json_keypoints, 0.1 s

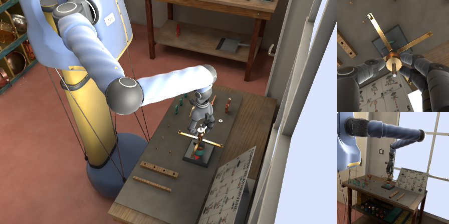R 678 -254 214, 0 1 -100, 63 78 1, 31, tips 0 -28 177, 15 26 178, -15 26 178. Base. Camera 887 -1278 1413, -24 65 -72, 95 32 -3
{"arm": {"points": [678.0, -256.1, 334.3, 662.3, -273.9, 214.0, 694.2, -234.7, 214.7], "thumb": [0.0, -27.5, 176.6], "index": [15.2, 25.5, 178.1], "middle": [-15.2, 25.5, 178.3]}, "base": [0.0, 0.0, 0.000]}

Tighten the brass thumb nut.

{"arm": {"points": [679.7, -255.9, 335.1, 672.2, -278.5, 214.7, 686.0, -229.8, 215.4], "thumb": [0.0, -27.6, 176.5], "index": [15.2, 25.4, 178.0], "middle": [-15.2, 25.6, 178.2]}}
